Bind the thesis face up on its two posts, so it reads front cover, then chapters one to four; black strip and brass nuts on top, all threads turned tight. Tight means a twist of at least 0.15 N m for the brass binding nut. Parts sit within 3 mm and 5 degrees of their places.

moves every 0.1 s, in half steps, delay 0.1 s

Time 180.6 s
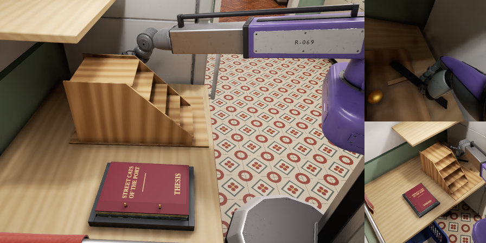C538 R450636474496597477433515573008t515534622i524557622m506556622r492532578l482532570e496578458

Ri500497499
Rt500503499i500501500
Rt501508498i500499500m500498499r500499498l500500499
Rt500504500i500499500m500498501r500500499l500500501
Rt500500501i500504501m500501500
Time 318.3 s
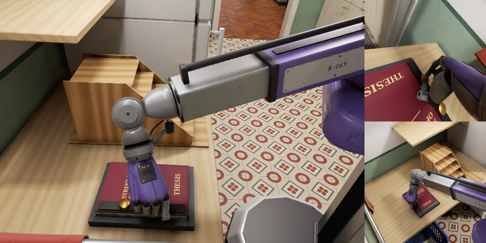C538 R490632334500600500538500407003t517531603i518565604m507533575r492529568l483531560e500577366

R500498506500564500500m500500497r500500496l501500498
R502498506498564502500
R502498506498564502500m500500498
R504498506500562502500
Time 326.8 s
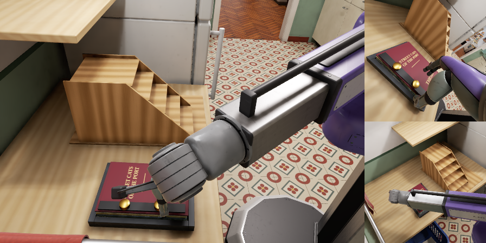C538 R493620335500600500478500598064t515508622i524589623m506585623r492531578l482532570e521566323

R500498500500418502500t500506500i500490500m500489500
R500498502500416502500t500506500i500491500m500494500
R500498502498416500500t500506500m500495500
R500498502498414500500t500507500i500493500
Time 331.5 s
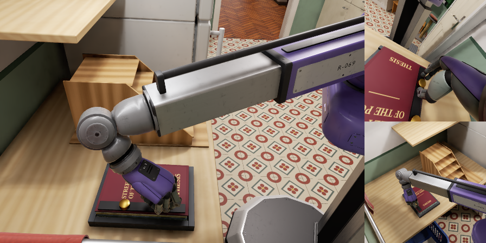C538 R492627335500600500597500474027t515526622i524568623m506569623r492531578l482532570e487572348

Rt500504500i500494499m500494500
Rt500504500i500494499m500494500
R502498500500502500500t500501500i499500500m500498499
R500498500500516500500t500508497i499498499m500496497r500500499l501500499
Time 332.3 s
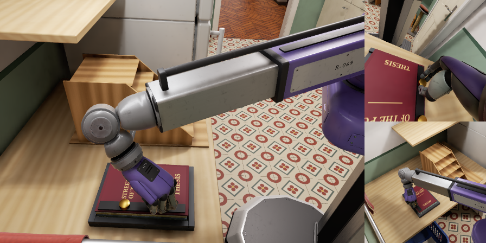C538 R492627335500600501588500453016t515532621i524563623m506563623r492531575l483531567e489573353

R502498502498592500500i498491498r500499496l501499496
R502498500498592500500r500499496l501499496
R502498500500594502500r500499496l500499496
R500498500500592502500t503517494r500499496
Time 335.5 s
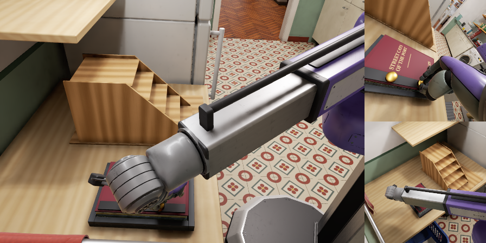C538 R492626335499600500536500593006t514536620i523556621m507558622r492529566l483531558e507572322

Rt502513495i499496499m499493497
Rt502514495l501500499
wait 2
R502502502r500500498
R502500502t502510496i500499500m500496498r499500500l500500502
R502498502t501500499i500507501m500503500r500500504l500500506
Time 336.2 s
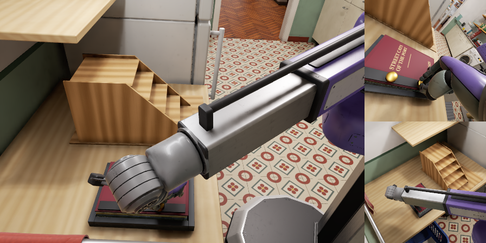C538 R492626335499600500536500593005t514536621i523555621m506558622r492529565l483531557e506572322

R502498502500498498500t501490501i501514502m500510501r499502510l500501511
R502498502500478498500t501488502i501513502m500512501r500501507l500501508
R502498502500454498500t500487502i501512501
R504498502500422498500t500494501i500505500r500501503l500501502
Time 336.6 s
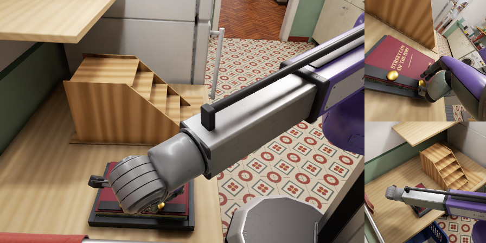C538 R491626335499600500527500596025t515528622i524567623m506569623r492530574l482531566e507572322

R502500502500400500500t500498500m500501500l500501502
R504500500500388500500r499501503l500501502
R502500500500384500500t500501500l500501502
R502500500498384500500
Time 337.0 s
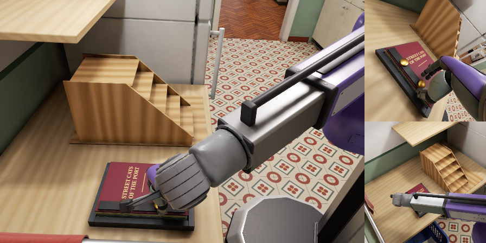C538 R492626335500600500461500592032t515524622i524571623m506571623r491531577l482532568e523572325

R502500502498384502500r500500501l500500502
R502500502498384502500
R502500502498386502500
R502498502498388502500
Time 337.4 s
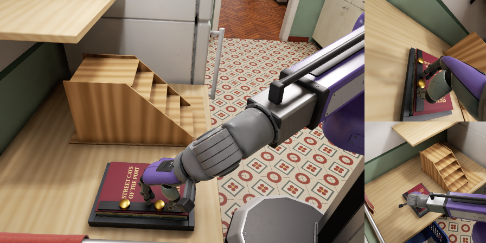C538 R492627335501600501407501536032t515525622i524571623m506571623r491531578l482532570e538571340

R502498502498392502500
R502498502498398500500
R500498502498400500500
R500498502496396500500
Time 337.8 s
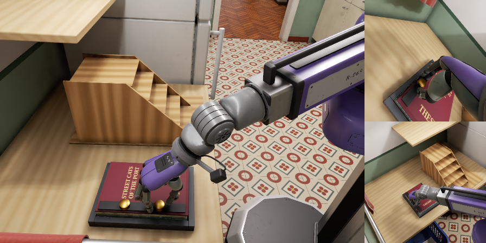C538 R492627335501600502407501464032t515525622i524571623m506571623r491531579l482532570e539571357

R500498502496394500500
R498498502496390500500
R498498500496386498500
R500498500496384498500
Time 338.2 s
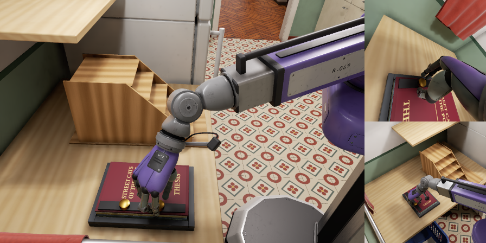C538 R492627335499600502456501410032t515525622i524571623m506571623r491531579l482532570e527571368

R500498500498384498500
R500498500498384498500
R500498500498384498500
R500496502500386496500
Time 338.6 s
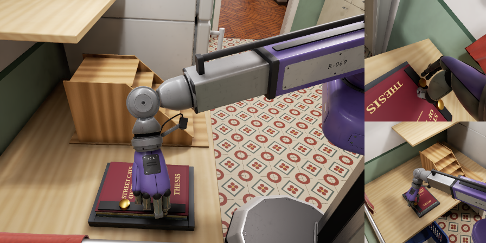C538 R492628335498600501533501406032t515525622i524571623m506571623r491531579l482532570e506572368

R502496502500384496500
R502496500500392496500t500503500i500494500m500497500
R500496500500408498500t500505500i500492500m500495500
R500496500500436498500t500505500i500491499
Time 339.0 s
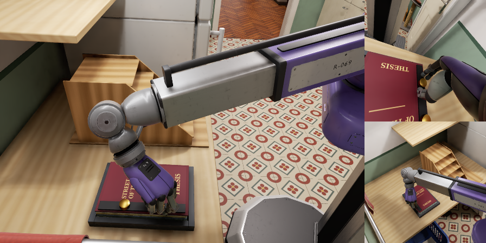C538 R492628335499600500589501455028t515526622i524568623m506570623r491531579l482532570e490573355

R502496500502466498500t500505500i500492499m500495500
R502496500t500504500i500498500m500495500
Rt499500500m500495500
R500498502500508500500t500501500i499498500m501500500
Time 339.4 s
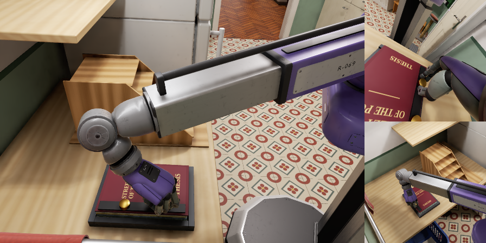C538 R492627335500600500597500475019t515530623i524563623m506564623r491531579l482532570e487573348

R502498502500526500500t500508498i499494499m500497499r500500498
R502498502498548500500t501514495i499491498m500494497r500499496l501499496
R500498500498570500500t502514495m499493497l502499496
R500498500498584500500t503515495i499491498m500492497r500499496
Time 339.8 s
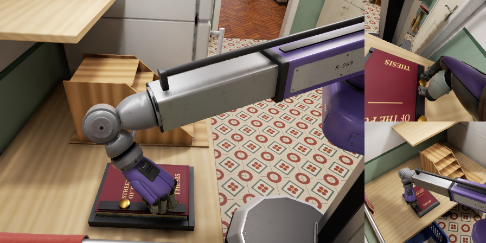C538 R492627335500600500589500454017t514531622i524562623m506564623r491531576l482532568e489573352

R502498500500590500500i498491498r500499496l502500496
R502496500500592500500t502516494i497489497m500491497r500499496l501500496
R500496502498592502500t503519493r500499496l501499496
R500498502498590502500r500499496l501499496
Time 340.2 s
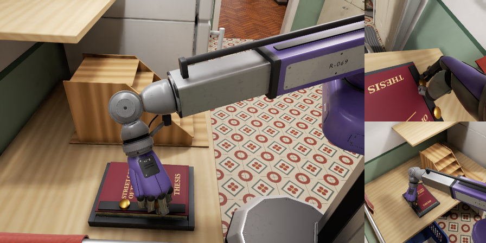C538 R492627335501600501544500410016t515531622i524562623m507563623r491530572l483531563e498573364

R502498500500590502500i498489497r500499496l500500496
R502498500500592502500r500499496
R502498500500592502500r500499496
R500498502500592502500r500500496l500500499
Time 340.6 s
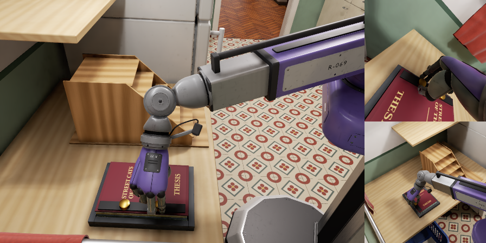C538 R492627335501600501482501402016t515531622i525562623m506562623r492528568l483531558e514572370

R500498502500590502500
R500498502500592502500
R500498500500592502500r500500497
R500498500500590502500
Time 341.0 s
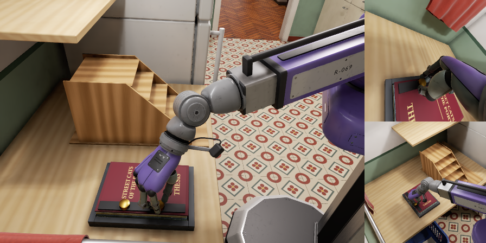C538 R492627335501600500427501432016t515531622i525562623m506562623r492528566l483531557e530572367

R500498500500590502500
R500498500502590502500
R500498502502594502500
R500498502502594502500
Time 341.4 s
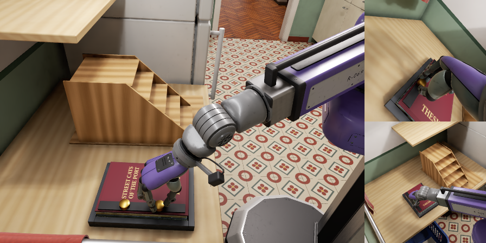C538 R492627335500600499401500488016t515531622i525561623m506562623r492528565l483531557e540571356

R498498502502592500500
R498498502502592500500
R500498502502592500500
R500498502502594500500
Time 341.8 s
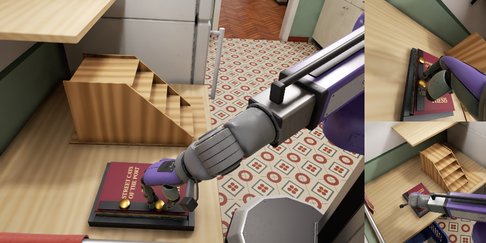C538 R492627335499600499413500549016t514531622i524561622m506562623r492528565l483531557e539572341

R500498502502594498500t505520493r500501498
R500498502502594498500
R500500502502594496500
R500500502502594496500
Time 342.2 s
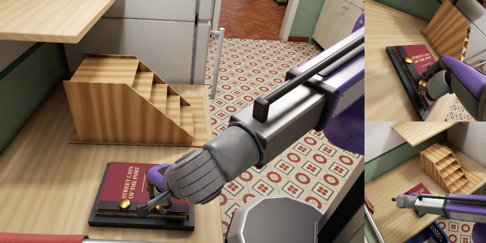C538 R492627335498600499460500592015t515531622i524560622m506562623r492529564l483531557e529572328

R500502504502592496500t504516494i498492498
R500504504502586496500t500507498i499497500m500498499r500500499l501500502
R500506504500572496500t500506498m500498499r500501501l501500503
R500506502500552496500t500508498i500499500
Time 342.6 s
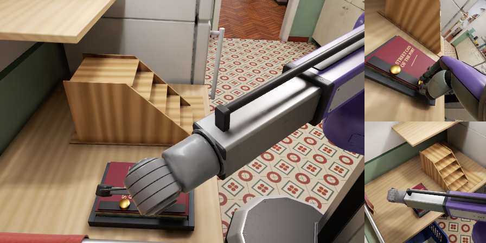C538 R492626335498600500520500598006t515537620i523555621m506559622r492529564l483531557e513572322

Rt502509497m500497499
Rt502510496i499498499m499496498
R502506502500502498500t502510496i499497499m499495498r499500498
Rt502511495m499494498l501500500
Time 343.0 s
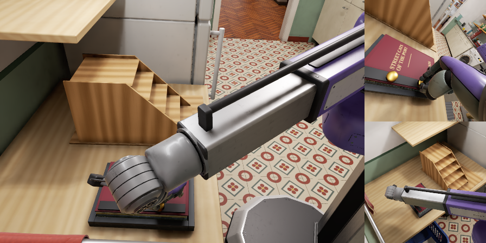C538 R491626335499600500536500593005t515537620i523555621m506560621r492530566l483531559e506572322

Rt502513495i499496499m500494498r499500497
hold
Rl500500499
hold
Ri500496499r500500498
R502502502t502508497i501500500m500497499r500500501l501500502
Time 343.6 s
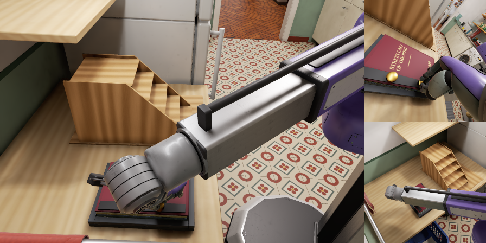C538 R491626335499600500537500593005t515537620i523555621m506560622r492529564l482531557e506572322

R502500502t501497500i501509501m500504500r500500503l501501509
R502498502t500489502i501512502m500510501r499501510l500501508
R502498504500496498500t500487502i501512502m500511502r500501506l500502511
R504498504500478498500t500487502i500512500m500508501
R504498502500456498500t500494500i500506500m500503500r500501503
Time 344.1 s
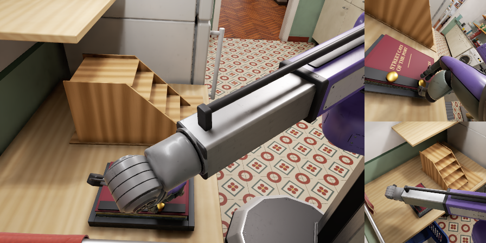C538 R491626335499600500535500594026t515527622i524567623m506570623r492530573l482531567e506572322

R502498500500426500500t500499500i500502500r499501503
R502500500500404500500i500499500m500499500r499501503l500501502
R502500502500388500500
R502498502500384500500r500500501
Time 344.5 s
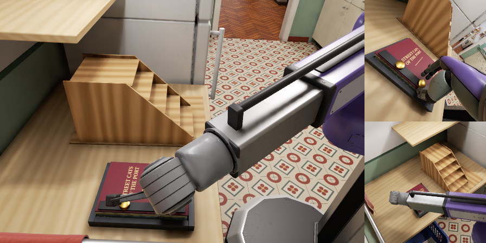C538 R492627335500600500482500598032t515524622i524571623m506571623r491532577l481532570e518572323

R502498502500384502500
R502498500498384502500
R502500502498386502500
R502500502498386502500
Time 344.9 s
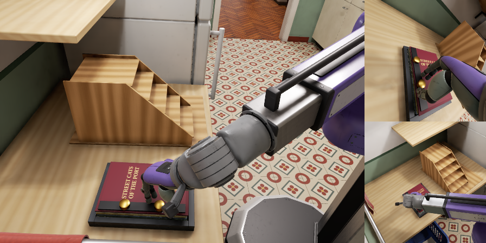C538 R491627335501600500417501555031t515524622i524570623m506570623r491532578l481533570e535571335

R502500502498388502500
R502498502498392502500
R500498502498394502500
R500498502498398500500
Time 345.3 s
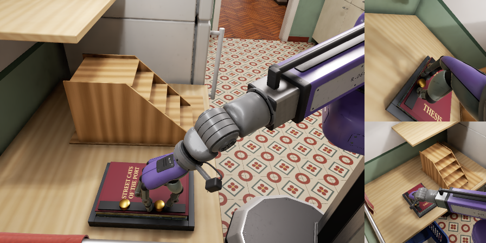C538 R492627335500600501402501482031t515524622i524570623m506570623r491532578l481533570e540571353

R498498504498398500500
R500498502496396500500
R500498502496390498500
R500498500496386498500
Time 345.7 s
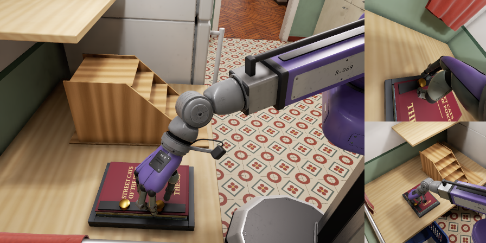C538 R492627335499600502438501422031t515524622i524570623m506570623r491532578l481533570e532571366

R498498500496384498500
R500498500498386498500
R500498502498386498500
R500498502500384498500
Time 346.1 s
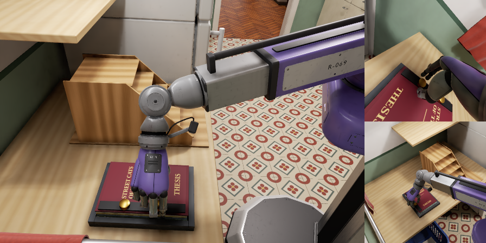C538 R492628335499600501512501401031t515524622i524570623m506570623r491532578l481533570e512572369

R500496502500384496500
R500496500500384496500
R500496500500390496500t500503500i500495500m500497500
R500496500500406498500t500505500i500493500m500495500
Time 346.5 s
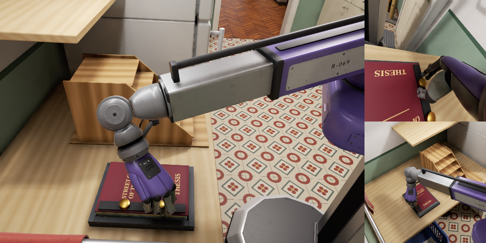C538 R492628335499600500579501439031t515525622i524570623m506570623r491532578l481533570e493573359

R502496500502432498500t500505500i500492499
R502496502502464498500t500505500i500493499m500495500
Rt500505500i500498500m500495500
Rt500499500m500495500
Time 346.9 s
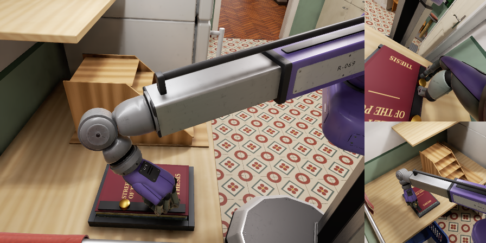C538 R492627335499600500597501475019t515530622i524563623m506565623r491532578l481533570e488573348

R502498500500508500500t501505498i499497499m500498499l501500500
R502498500500524500500t501511496i499494498m500496497r500499496l502499497
R500498502500544500500t501514495i499493498m500495497l502499496
R500498502500566500500r500499496
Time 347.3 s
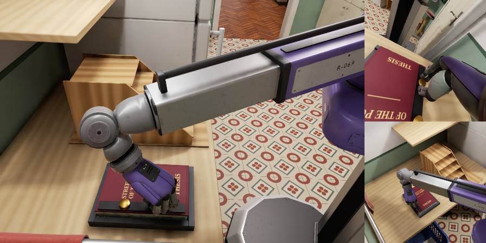C538 R492627335500600500594500465017t515531622i524563623m506563622r491531576l482532569e488573349

R502498502500584500500i498493499m500494498r500499496l502499496
R502500502498590500500t503513496i498491499m500493498r500499496l502500496
R502500500498592500500t503514495i498490498m500492497r500499496l501500496
R502500500498592500500t503509497i499493498m500495498r500499496l501499496
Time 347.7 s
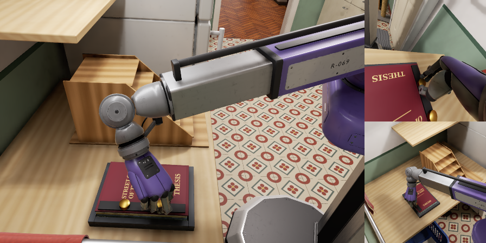C538 R492627335500600501560500420015t514533621i524562623m506563622r492530572l483531563e494572361

R500500500498592502500t502504499i499496499m500498499r500499496l500500497
R500502502500592502500t501503499i499498499r500500497l501500500
R500504502500594502500t501503500r500500499l500501502
R502504502500592502500
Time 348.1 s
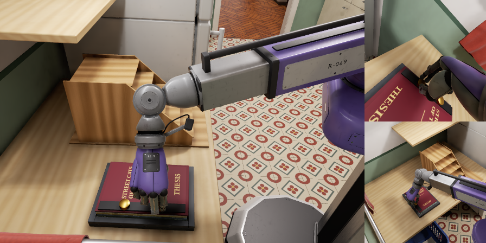C538 R492627335501600501500501400011t515535620i524561622m506560621r492529569l483531560e509572369

R502504502500592502500r500500501l500500503
R502504502500592502500
R500504502500592502500
R500504500500590502500
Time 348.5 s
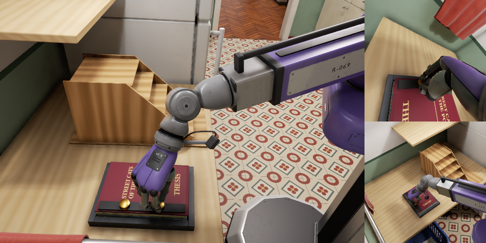C538 R492627335501600500440501420011t514535620i524561622m506561621r492529570l483531563e526571368

R500504500500592504500
R502504500502592504500
R502504500502592502500
R500504500502592502500i500498500l501501502
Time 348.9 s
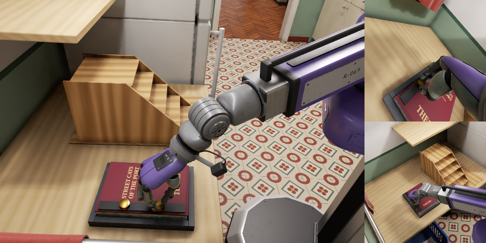C538 R492627335501600500404501471011t513535620i523561622m506561621r492529571l483531563e538571360

R500504502502592502500
R500504502502594502500
R498504502502592500500m500499500
R498504500502594500500
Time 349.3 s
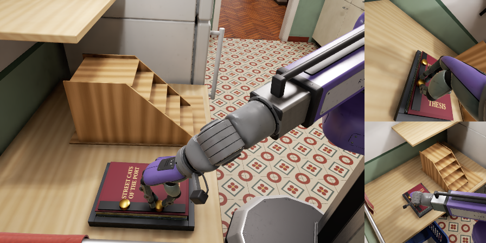C538 R492627335500600499406500534010t513535620i524560622m506561621r492529571l483531563e540571346

R498504500502594500500
R500504500502594500500
R500504502502592498500
R500504502502592498500
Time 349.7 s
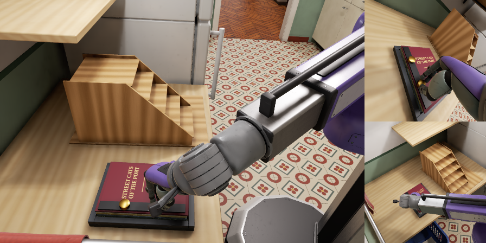C538 R492627335499600499445501584010t512535620i524560622m506560622r492529571l483531563e532572331

R500504502502592498500
R500504502502594498500
R498504502502588498500
R498504502502574498500
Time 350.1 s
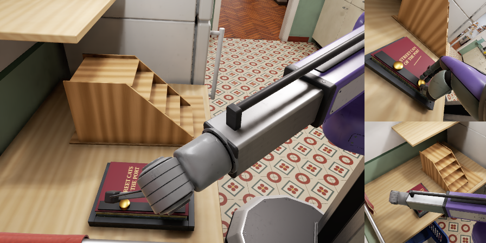C538 R492627335499600499506501600010t513535620i524560622m506560622r492529571l483531563e517572323

R498504502500554498500
R500504502500528498500
hold
hold
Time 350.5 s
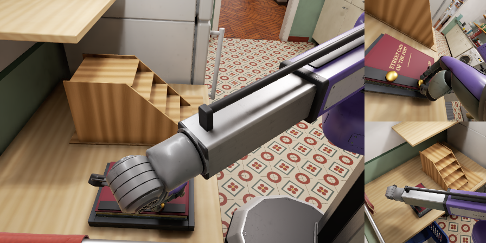C538 R492627335499600500537500593010t512535620i524560622m506561622r492529571l483531563e506572322

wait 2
R500502502t503504500i499498500r500500499
Rt503502500i500499500r499500500
R500500502t503496501i500504501m500504501r499501503l500500502
R500498502t503491501i501511501m500509501r499501506
R500498502500496498500t502489501i500511501m500510501r500501504l500500502
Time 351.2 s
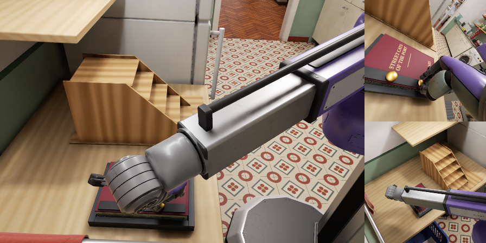C538 R492627335499600500537500593011t513535621i524561622m506561622r492530572l483531564e506572322

R500498502500478498500t501490501i500508500r500501503l500500502
R502498502500454500500t500495500i500503499r500501502l499501505
R502498502500424502500t500499500i500500499
R502498502500400502500
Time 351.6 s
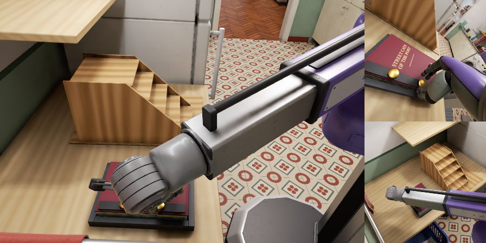C538 R491627335500600500522500597032t515524622i524571623m506571623r491531577l482531567e510572322

R502498500500388500500
R502498502500384500500
R502498500500384502500
R502498502500384502500
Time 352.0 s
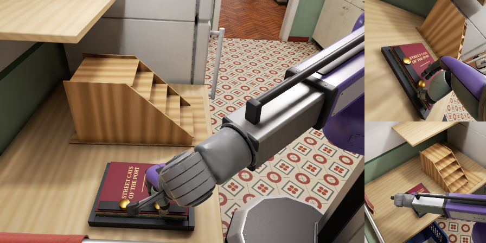C538 R491627335501600500452501587032t515524622i524571623m506571623r491532578l482532570e528572328

R502500502498384502500
R502500502498384502500
R502498500498388502500
R500496502498392502500
